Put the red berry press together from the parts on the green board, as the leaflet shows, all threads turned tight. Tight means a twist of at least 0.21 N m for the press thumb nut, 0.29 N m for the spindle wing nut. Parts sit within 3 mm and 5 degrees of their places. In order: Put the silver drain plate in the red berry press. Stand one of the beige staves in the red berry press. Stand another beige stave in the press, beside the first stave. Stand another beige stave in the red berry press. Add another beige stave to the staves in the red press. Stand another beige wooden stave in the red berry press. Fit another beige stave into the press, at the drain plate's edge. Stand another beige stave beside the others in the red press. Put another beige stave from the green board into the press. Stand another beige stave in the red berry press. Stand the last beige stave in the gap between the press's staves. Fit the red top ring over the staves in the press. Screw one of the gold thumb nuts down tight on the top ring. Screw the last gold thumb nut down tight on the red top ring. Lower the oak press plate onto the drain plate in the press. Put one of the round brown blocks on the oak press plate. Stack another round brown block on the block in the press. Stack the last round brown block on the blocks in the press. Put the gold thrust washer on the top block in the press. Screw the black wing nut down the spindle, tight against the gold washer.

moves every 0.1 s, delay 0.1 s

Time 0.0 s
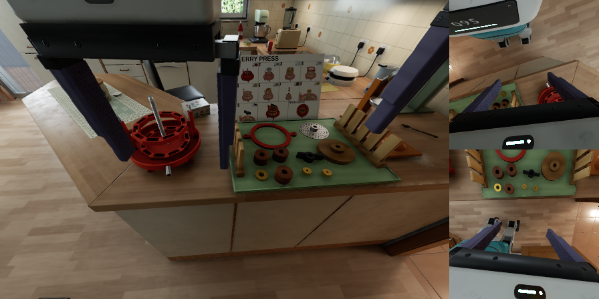C544 R573536295500600500599500489128e614484234 L484542288500600500401500511128e411489283 E506544

hold
R500497500 L500497500
R500491500e500491500 L500491500e500491500
R500484500e500483500 L500484500e500483500
R500483500e501481500 L500483500e500481500
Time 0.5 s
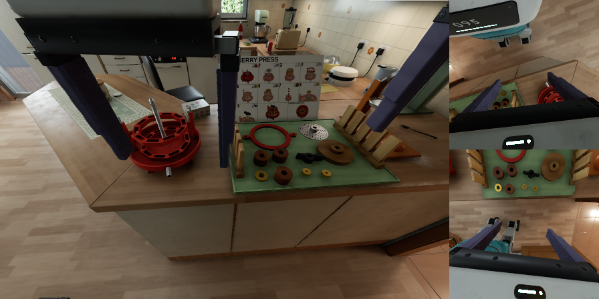C544 R573535295500600500599500489128e613485234 L484541288500600500401500511128e411490283 E506544

R500488500e501487500 L500488500e500487500
hold
hold
hold
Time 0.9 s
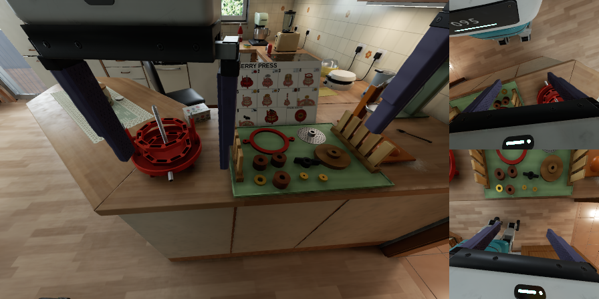C544 R573536295500600500599500489128e614484234 L484542288500600500401500511128e411489283 E506544

hold
hold
B500500498
B501500493
B502500486
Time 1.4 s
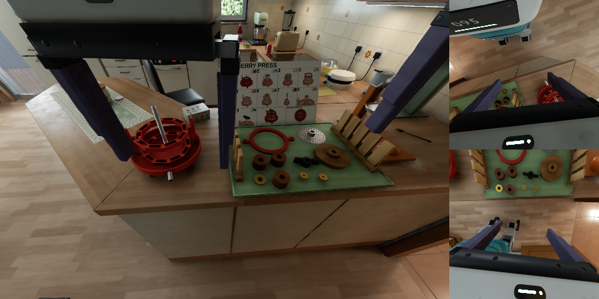C544 R573536295500600500599500489128e614484234 L484542288500600500401500511128e410489283 E506544

B503500478
R501500500 B504500472
B505500466
B505500460
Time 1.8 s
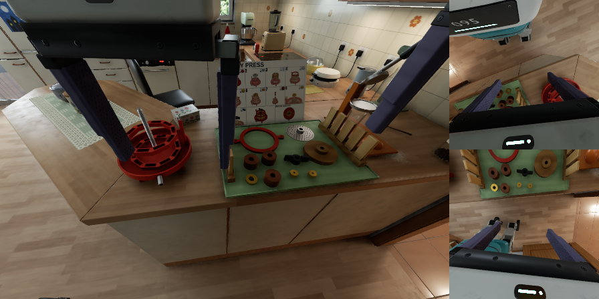C544 R573536295500600500599500489128e613484235 L484542288500600500401500511128e410489282 E506544

L501500500 B506500453
R500500499 B507499448
B508499443
R501500500 B508500438
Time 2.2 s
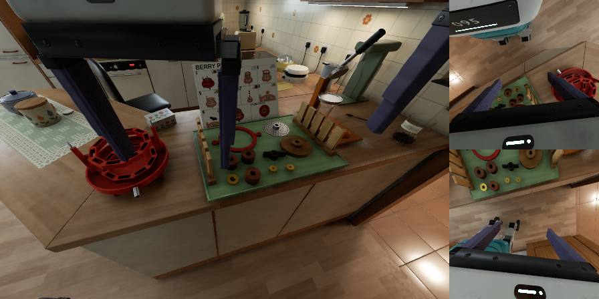C544 R573536295500600500599500489128e613484236 L484542288500600500401500511128e409488281 E506544

B509500433
B509499430
B510499426
B510499423
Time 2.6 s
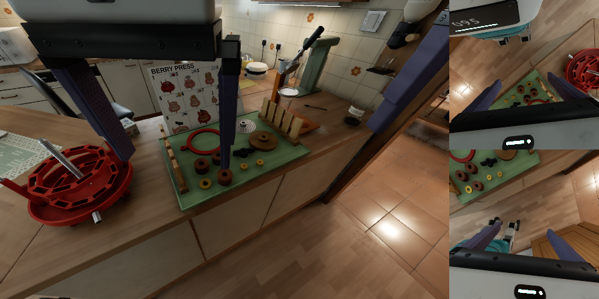C544 R573535295500600500599500489128e613484236 L484542288500600500401500511128e409488280 E506544

B511499421
R500500499 B511499419
B511500417
B511499416
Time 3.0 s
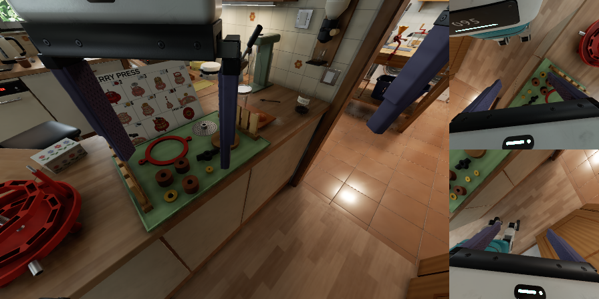C544 R573536295500600500599500489128e613484236 L484542288500600500401500511128e409488280 E506544

B511499416
B511499416
B511499417
B511499419
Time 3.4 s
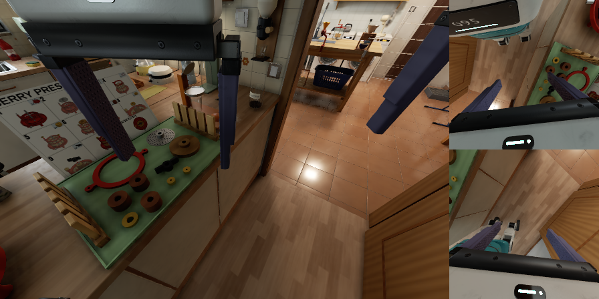C544 R573536295500600500599500489128e613484236 L484542288500600500401500511128e408488280 E506544

B510500421
B510500423
B510499426
B510499430
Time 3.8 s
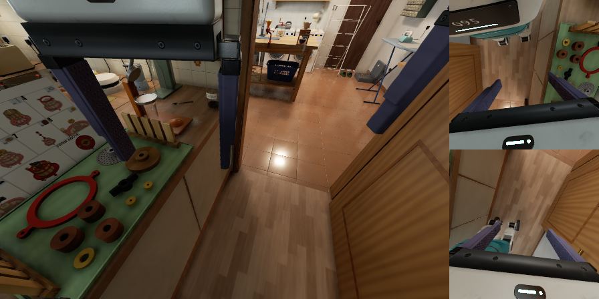C544 R573536295500600500599500489128e613484236 L484542288500600500401500511128e409488280 E506544

B509499434
B508500438
B507500443
R499500500 B507500448
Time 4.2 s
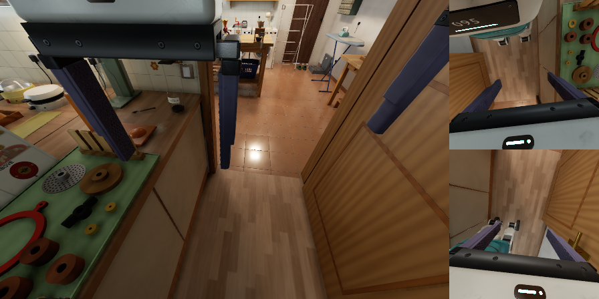C544 R573536295500600500599500489128e613484235 L484542288500600500401500511128e409488281 E506544

B506499454
R500500501 B506500460
B505500466
B504500472
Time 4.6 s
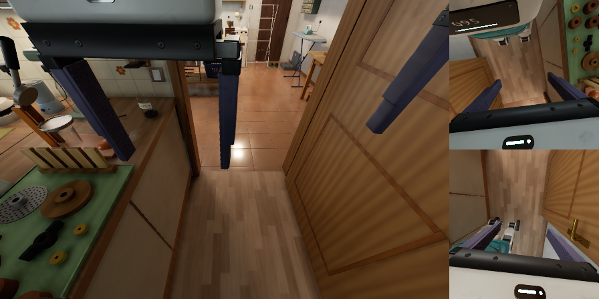C544 R573536295500600500599500489128e613484235 L484542288500600500401500511128e410488282 E506544

R499500500 B502500479
B502500485
R499500500 L499500500 B501500492
B503500501
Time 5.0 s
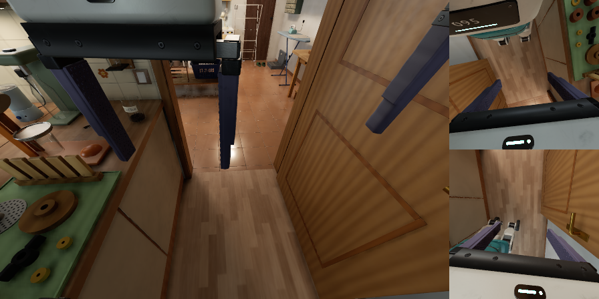C544 R573536295500600500599500489128e614484234 L484542288500600500401500511128e410488283 E506544

L499500500 B509500513
B520500526
B531501539
R499501504 B540502550
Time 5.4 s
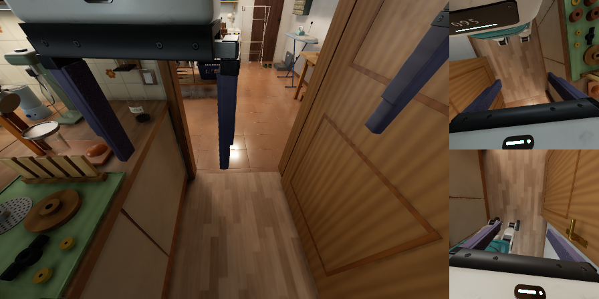C544 R573535295500600501599500489128e614484231 L484541288500600501401500511128e411489284 E506544

B547503560
B552503567
L499500500 B555503572
B557504574
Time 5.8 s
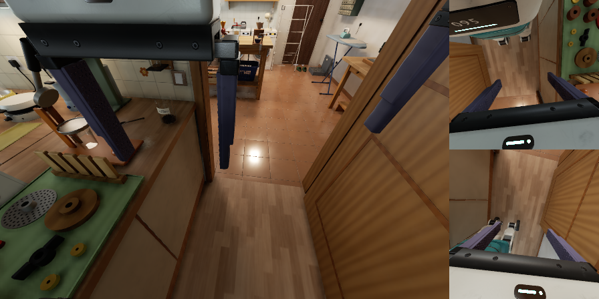C544 R573536295500600500599500489128e613484228 L484542288500600500401500511128e412489283 E506544

L499500500 B556504573
B554504570
B549503564
B543502556
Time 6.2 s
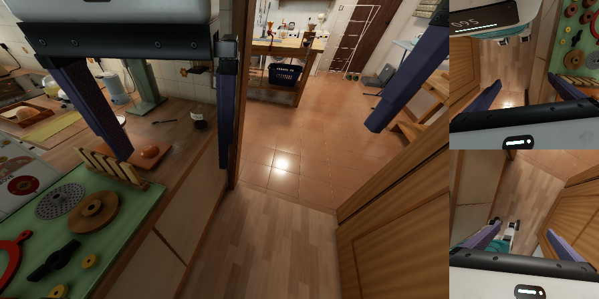C544 R573536295500600500599500489128e613484228 L484542288500600500401500511128e412489282 E506544

B535502546
B526501534
B516500521
L501499498
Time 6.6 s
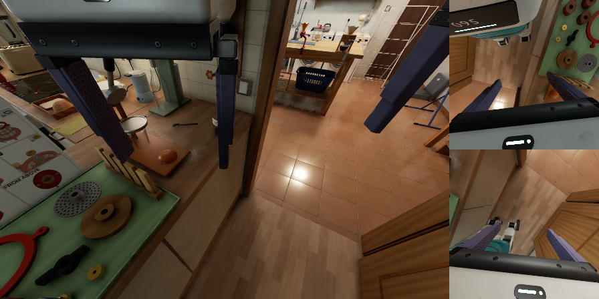C545 R573536295500600500599500489128e613484232 L484542288500600500401500511128e411489282 E506544

R502499497
hold
L500500500
hold
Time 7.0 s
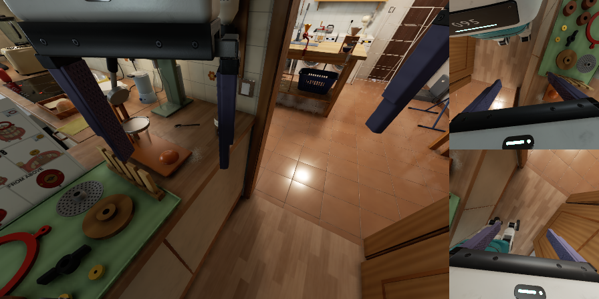C544 R573535295500600500599500489128e613484234 L484541288500600500401500511128e410489284 E506544

hold
hold
hold
E509500
E533500
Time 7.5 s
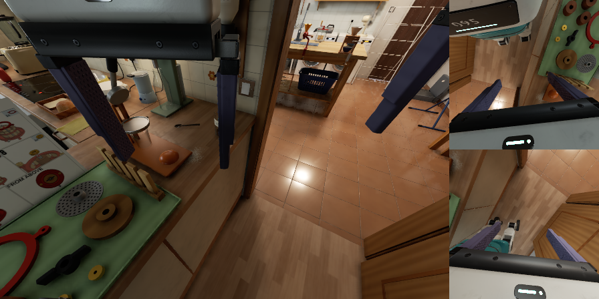C544 R573535295500600500599500489128e614484234 L484542288500600500401500511128e411489283 E506544

E566500
E598500
E621500
E631500
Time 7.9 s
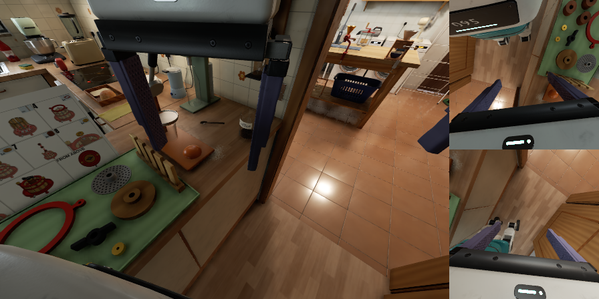C544 R586535277500600500594500467128e611484208 L498542290500600500406500533128e425489302 E519544

E626500
E606500
E573500
hold
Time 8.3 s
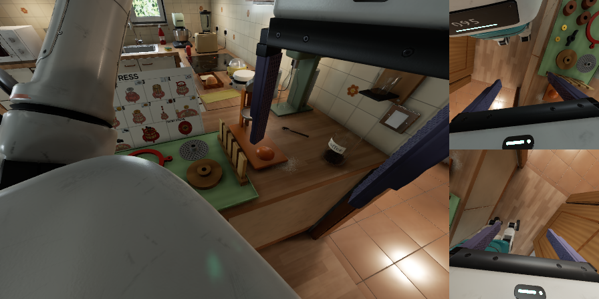C544 R598535227500600500564500423128e584484154 L529542284500600500436500577128e473489331 E550544

hold
hold
hold
hold
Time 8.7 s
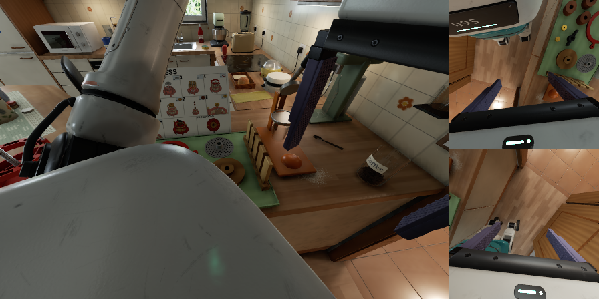C544 R596535214500600500553500415128e573484144 L536542279500600500447500585128e487489334 E558544

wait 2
R497500491 L497500507500497501500
R494500483 L493502515499494502496
R493500481 L488512524498490502500
R494500483 L484524533497486503478
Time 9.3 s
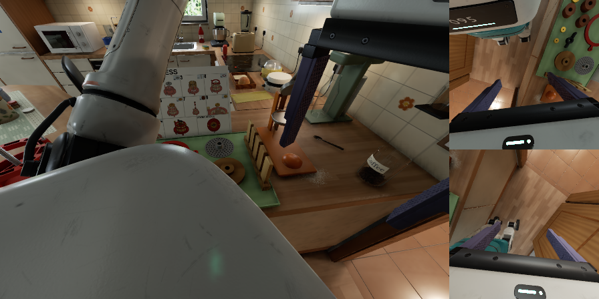C544 R595535210500600500553500415128e572485140 L535542282499600499444500583128e485490336 E558544

R497500491 L483530538497484504500e469525524
L482531540497483504482e466526521
L482530540497483504500e465529520
L482529540496483504482e465531517
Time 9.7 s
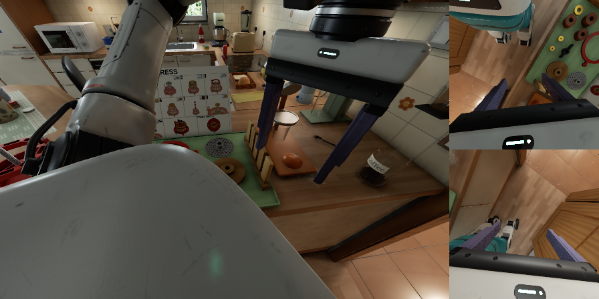C544 R593535205500600501553500415128e571488136 L528553298495600494426501567087e472501347 E558544

L482528541496483503500e463532513
L481528541496482503483e463533509
L482527541496482503500e464531505
L483527541496482502500
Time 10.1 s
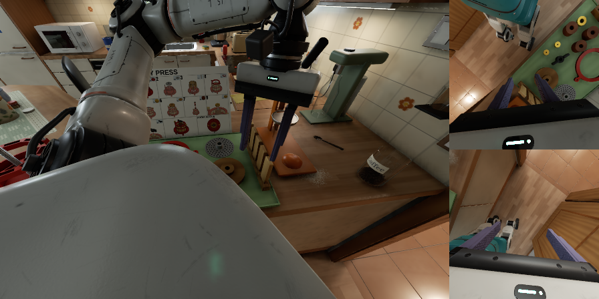C544 R593536205500600500553500415128e571488136 L520566316493599485411501545052e456515353 E558544

L483527541496483502500
L482527541496483502500
L483527541496482501500
L484527541496482501500
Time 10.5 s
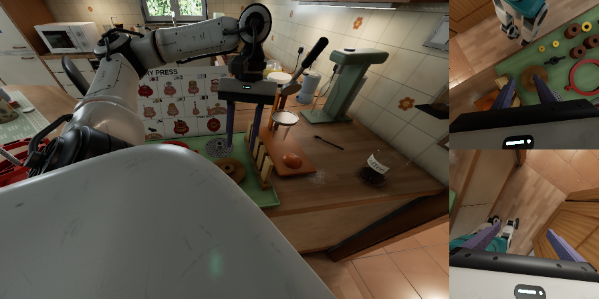C544 R593535205500600500553500415128e571488136 L512578334495597475402500520052e442528352 E558544

L484528541496483500500
L484529541496483500500
L484529541496483500500
L485529541496483499500
